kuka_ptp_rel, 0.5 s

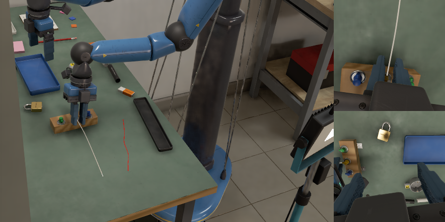R joints -14 36 79 0 -115 14, 611 -82 1072, 0 0 -100, 0 -100 0, 94. L joints -18 22 70 -16 -84 100, 589 111 900, 21 22 -95, 97 -18 17, 18. Torso joints 801. Camera 1249 1252 1985, -53 -58 -61, -78 61 10

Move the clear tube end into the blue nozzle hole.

L: PTP_REL {A1 0.05, A2 0.12, A3 -0.67, A4 -0.01, A5 0.49, A6 0.10}
L: GRIP(0.0)
